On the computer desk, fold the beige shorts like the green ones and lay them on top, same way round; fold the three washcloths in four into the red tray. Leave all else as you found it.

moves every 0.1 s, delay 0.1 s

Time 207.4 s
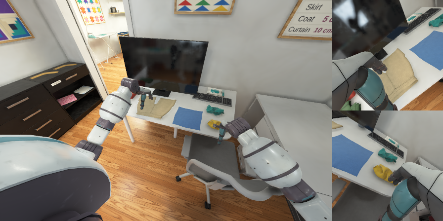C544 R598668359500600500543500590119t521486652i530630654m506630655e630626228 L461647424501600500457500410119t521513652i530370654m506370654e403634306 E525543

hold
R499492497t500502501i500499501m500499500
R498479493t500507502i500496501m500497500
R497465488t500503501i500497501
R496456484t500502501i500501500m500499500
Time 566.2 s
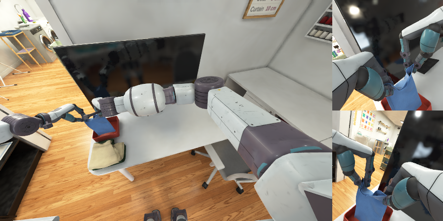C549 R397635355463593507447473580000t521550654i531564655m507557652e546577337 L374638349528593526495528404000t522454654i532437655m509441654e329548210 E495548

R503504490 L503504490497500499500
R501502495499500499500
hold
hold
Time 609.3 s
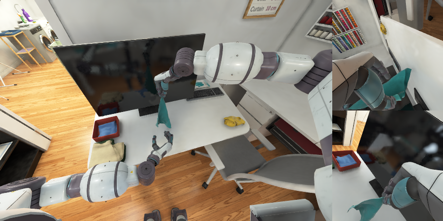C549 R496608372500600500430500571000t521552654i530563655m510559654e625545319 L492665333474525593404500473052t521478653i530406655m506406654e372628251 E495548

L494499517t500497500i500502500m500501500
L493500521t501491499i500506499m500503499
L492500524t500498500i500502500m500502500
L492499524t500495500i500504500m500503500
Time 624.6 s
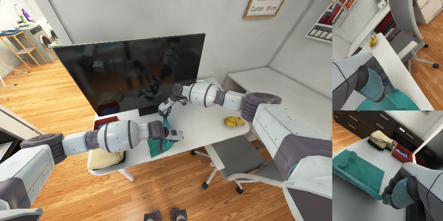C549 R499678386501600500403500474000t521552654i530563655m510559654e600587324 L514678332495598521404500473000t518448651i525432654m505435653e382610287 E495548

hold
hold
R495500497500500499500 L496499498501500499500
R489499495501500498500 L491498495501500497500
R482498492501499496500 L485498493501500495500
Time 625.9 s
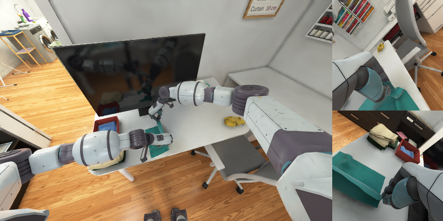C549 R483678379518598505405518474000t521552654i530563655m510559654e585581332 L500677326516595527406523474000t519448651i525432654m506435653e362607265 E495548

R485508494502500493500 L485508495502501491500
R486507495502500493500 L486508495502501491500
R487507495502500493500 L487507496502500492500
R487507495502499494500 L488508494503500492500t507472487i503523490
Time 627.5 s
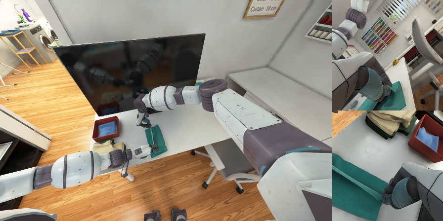C549 R465691372550585514418552478000t521552654i530564655m510559654e551581336 L483690319556573538427566480000t517448651i527436653m506434654e352605247 E495548

hold
hold
hold
hold
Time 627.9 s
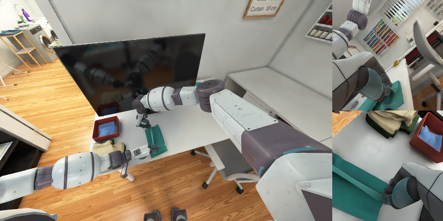C549 R465691371551585514418553477000t521552654i530564655m510559654e550581336 L483691319557573538428567480000t517448651i527436653m506434654e352605247 E495548

hold
Lm501511495
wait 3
L500500499i502520491
hold
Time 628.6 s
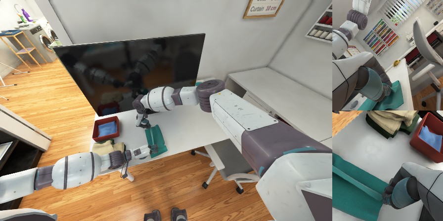C549 R465691371551585514418553477000t521552654i530564655m510559654e551581336 L483691319557573538428567480000t517448651i527436653m506434654e352605247 E495548

hold
hold
Lt508470486
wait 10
R498502499501500496500 L498502500502500496500
R496504499502500493500m497490494 L496504499502500493500t508470487
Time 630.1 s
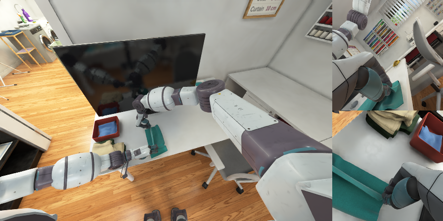C549 R465692371553584514419555478000t521552654i530564655m510559654e549581336 L482691319558571539429568481000t517449651i527437653m506434654e352606247 E495548

R494504499t503525489i499482492m497495496 L496505499t507479491i502514493m500506496
R496502500t501512496i499492497m497499499 L496502500501500498500t505492498i502505498m500502499
R499500500t500498500i499506501m498508501 L498500500t504506501i502492501m499494500
R500500499t500498500i495502500m499504501 L499500499t504505502i501494501m500497500
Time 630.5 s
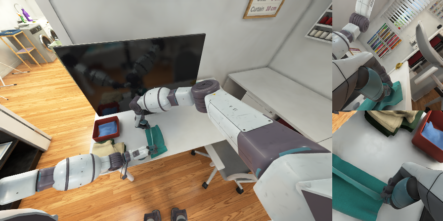C549 R464693371557581516422559478000t520554653i532564655m506562654e545581336 L482692319562568540433572482000t517449652i529435654m506432654e353607246 E495548

R499499499t502494500i497505499m499506500 L499499499t505509502i501490501m500494500
R497498499t502497500i498499498m500502500 L497499499t502505501i500496500m500498500
R495499499t502494500i498503497m500504500 L495499499t501505500i500495500m500495500
R493499498t501492500i499507498m500507500 L493499498t500506500i500494500m500493500
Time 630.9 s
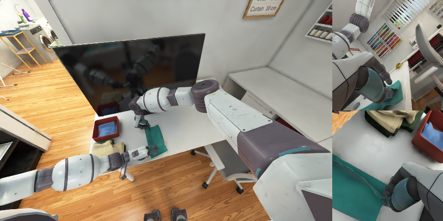C549 R463692371556581516422559478000t521548653i529568654m506567654e544581336 L480691318562568540433572482009t522457653i530427654m506428654e352606246 E495548

R489499497t501488500i500511499m500510501 L490499497t500509500i500491500m500490500
R485499496t500490500i501511501m500511500 L486499496t500509500i500492500m500491500
R482499494t499491500i501510502m500511500e482499499 L482499495
R480498494t499495500 L479498494
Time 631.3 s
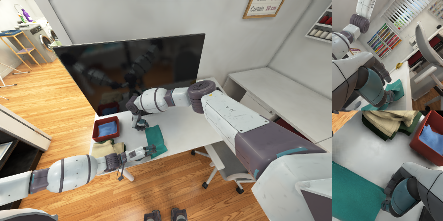C549 R457692369556581515422558478023t522536653i529580654m506579654e539582335 L475691317561568540433572482029t522467653i530418654m506417654e349603244 E495548

R478495494 L479495494
R479493494 L479492494
R483487495 L483487495
R487484497 L487485497
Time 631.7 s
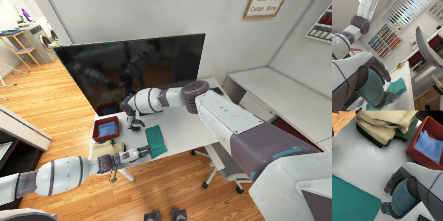C549 R449689367557581516422559478030t521533653i529583655m506583654e533581334 L467688314561568540433572482030t522467653i530417654m506416654e345597240 E495548

R493488499e498499500 L494488498
L498496499
hold
L500500501
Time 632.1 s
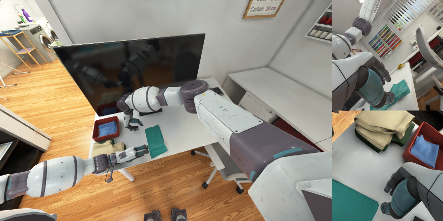C549 R447686366556581516422559478030t521533653i529583655m506583654e533581334 L465685314561568540433572482030t522467653i530417654m506416654e343595239 E495548

hold
hold
R503497500500501501500t500499500 L501498500499500503500
R506494501499502504500t500498500i501501500m500501500 L501495501498500507500t500499500m500501500
R510491502499503507500 L502492502497500511500
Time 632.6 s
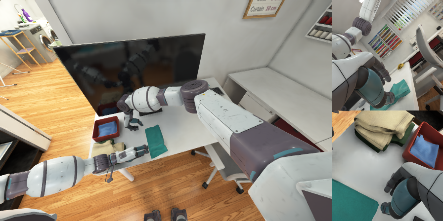C549 R448685366556582515421558479030t521533653i529583655m506583654e536580335 L465684314560570539431570481030t522467653i530417654m506416654e343593239 E495548

R514490501498504508500t500498500i500502500m500502500 L503491501496500514500i500501500
R517489500498504509500 L504491501495500516500t500496499
R519489500498504510500t500498500i500502500m500502500 L504492502495500517500t500499500m500501500
R521490500498504511500 L504493503495500518500t500498500
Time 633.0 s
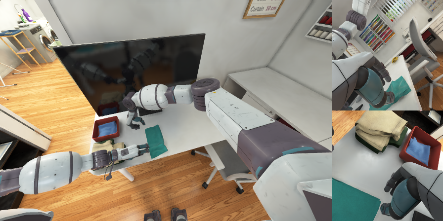C549 R453681367546588511414548482034t521531653i530585655m506585654e551579337 L466682314545583535419553477027t522465653i530418654m506417654e341586242 E495548

R523491500497505511500t500498500i500502500m500502500 L504494503495500518500t500495499i500503500m500502500
R524491500497505511500e547500497 L505494503495500518500t500499500i499500500m500499500
R525493500497505510500t500498500m500502500 L505495503495500517500t500496499i500503500m500501500
R526494499498505509500t500498500i500502500m500502500 L506497503494498516500t499503500i500499500
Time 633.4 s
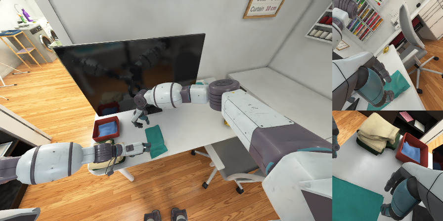C549 R461677366533594506407533487038t521529653i530587655m506587654e570579336 L466680315522593529408530475023t522462653i530419654m506418654e342579253 E495548

R527495498498507508500 L505499504493495514500i501500500
R530496497499509506500t501497500i500503500m500503500 L507500504492491509500t500503501i500499500
R533495498500512504500i500501500m500502500 L509501505492487505500i500501500
R536496496500513502500t500496500i500504500m500504500e542493489 L511504506492484502500t500497500i500502500
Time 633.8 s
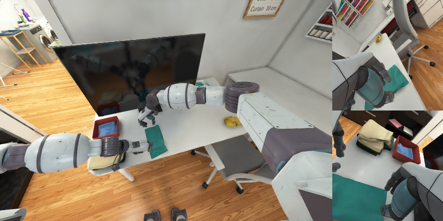C549 R472675365523597501403523496042t521527653i530590655m506590654e587580331 L468680316504598520407512464025t521465653i530419654m506419654e345580261 E495548

R538497494500513502500t500498500i500501500m500501500e542492488 L513505507492483502500t500499500i500500501
R540497494500513502500t500495500i500505500m500504500 L515506508492484502500t500497499i500501500
R541498493500513502500t500498500i500501500m500501500 L517507508492484502500t501493499i500504499m500502500
R540498492500513502500t500495500i500504500m500504500 L517507509492484502500t500501500i500501499m500499500
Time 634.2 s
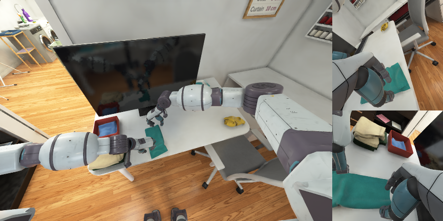C549 R488674363520598497403520515050t521523653i530593655m506593654e605578325 L473682319498600508418503443022t522463653i530420655m506419654e352589265 E495548

R538498491500513502500t500499500i500501500m500501500 L516507508493484502500t500498500i500503500m500501500
R534499490500513502500t500496500i500504500m500504500e536497480 L513507507494483501500t499504501i500498501
R531500489500513502500t500499500i500501500m500501500e532497480 L511507506496483501500
R528500488501513502500t500496500i500504500m500504500 L510507505498482500500
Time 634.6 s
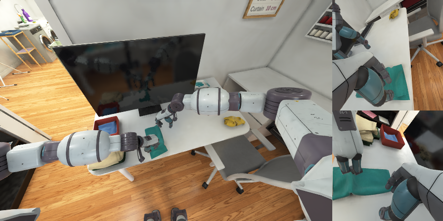C549 R503673359516599494407517533056t521520653i530596655m506596654e620577317 L479685321496600497434495425020t522462653i530422655m506420654e358598269 E495548

R527499488501512502500t500499500i500501500m500501500 L510506505501482500500t500501500m500501500
R526501487501512502500t500496500i500504500m500504500 L510507503502482500500
R525502486502512502500t500499500i500501500m500501500 L509507503502482500500
R524501485502512503500t500496500i500504500m500504500 L509506504502482499500t500499500e516523498
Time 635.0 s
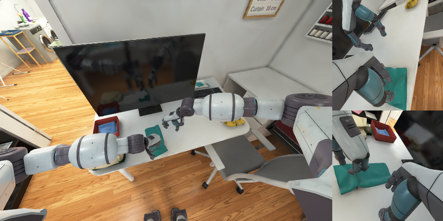C549 R514674354512599494414514549061t521517653i530599655m506599654e632578307 L483688323497600495454495411022t521463653i530421655m506421654e365608268 E495548

R522502484502512503500t500499500i500501500m500501500 L508507503502482499500i500501500e517522499
R520502484501511502500t500496500i500504500m500504500 L508506503502483500500e518521499
R517502486501510502500t501499500i500501500m500501500 L507507502501484500500
R514501488501509502500t501496500i500504500m500504500 L506504503501487500500
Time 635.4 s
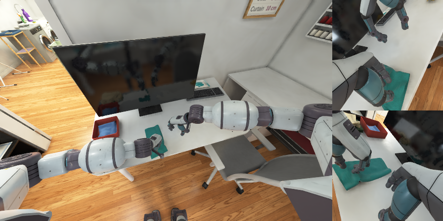C549 R522674348507600494423509563067t521514653i530602655m505602654e641580296 L486690325499600496478496403021t521463653i530422655m506421654e371617268 E495548

R510503489501507501500t500496500i500504500m500504500 L504506501501490500500
R505501494
R501500498500501500500 L500501500501498501500
hold
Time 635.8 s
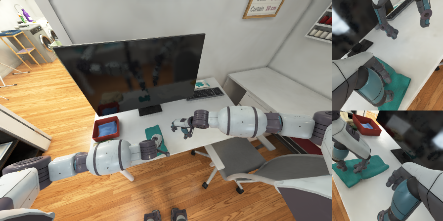C549 R526674344505600495428507569075t521511653i530606655m505606654e644581292 L487692326500600497490497401021t521462653i530422655m506421654e374620267 E495548

L500500500500500500500
L501501500
L501506500
L500512500
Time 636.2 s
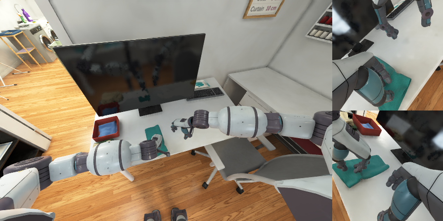C549 R526674345505600495428507569075t521510653i530606655m505606654e644581292 L488692325499600497490497401021t521462653i530422655m506421654e375621267 E495548

L499513500
L499510500
L500505498
L500503495
